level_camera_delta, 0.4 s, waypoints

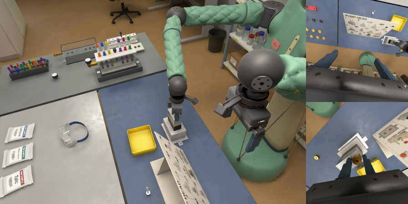R 66 883 726, 0 100 0, -11 0 -99, 33. L 202 511 361, 0 100 0, -26 0 97, 110. Camera 1863, -5 73 68, 100 6 0

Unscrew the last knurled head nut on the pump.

R500500500500603500500 L500500500500500500500
